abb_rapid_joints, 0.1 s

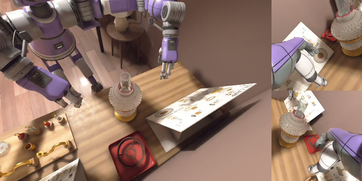R joints 136 50 -73 116 -94 81 -140, 499 -107 283, 0 0 -100, 88 48 0, 60, tips 15 9 124, 24 84 126, 6 84 126, -10 41 66. L joints 134 64 -83 90 101 -70 -9, 579 285 233, 0 0 -100, -81 59 0, 80, tips 15 1 124, 24 -94 126, 7 -94 126, -10 -40 66. Torso joints 309. Camera 778 -81 672, -36 38 -85, 65 76 7
T_ROB_R: MoveAbsJ [136.2,50.1,-72.5,116.2,-94.4,81.4,-140.5], vmax, fine, tool0;
T_ROB_R: g_MoveTo 59.9;
T_ROB_R: Set_thumb [14.6,9.0,124.1];
T_ROB_R: Set_index [23.6,84.0,125.6];
T_ROB_R: Set_middle [6.3,83.8,125.6];
T_ROB_R: Set_ring [-10.3,40.5,66.0];
T_ROB_L: MoveAbsJ [133.8,64.1,-82.5,90.5,100.5,-69.5,-9.2], vmax, fine, tool0;
T_ROB_L: g_MoveTo 79.7;
T_ROB_L: Set_thumb [15.4,0.5,124.4];
T_ROB_L: Set_index [24.1,-94.2,125.5];
T_ROB_L: Set_middle [6.5,-94.0,125.6];
T_ROB_L: Set_ring [-10.1,-40.3,66.2];
Set_torso [308.6];

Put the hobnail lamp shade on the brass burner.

Stop;
